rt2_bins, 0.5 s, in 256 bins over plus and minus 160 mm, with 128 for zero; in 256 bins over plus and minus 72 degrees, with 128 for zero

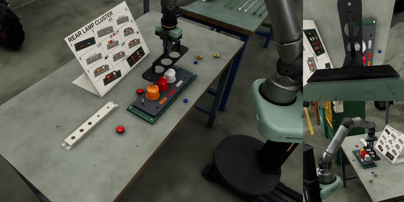R 557 -99 168, 0 -1 -100, -85 52 0, 11. Base. Camera 566 834 810, 5 -69 -73, -100 -7 1

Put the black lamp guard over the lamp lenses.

0 142 195 117 128 128 127 239 128 128 128
